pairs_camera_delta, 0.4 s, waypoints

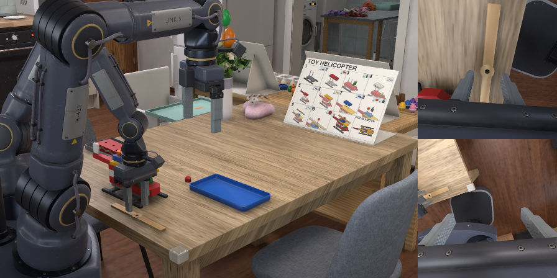R -16 -42 1172, 0 95 32, 50 28 -82, 110. L -196 177 1500, 0 95 32, -70 23 -68, 44. Base. Camera 693, 0 -95 -32

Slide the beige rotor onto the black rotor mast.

R: position x=+0 y=+0 z=+0 | L: position x=+0 y=+21 z=+7 rotation rx=+0.0 ry=+0.3 rz=+0.2 | base forward=+0 left=+0 turn_left=+0.0
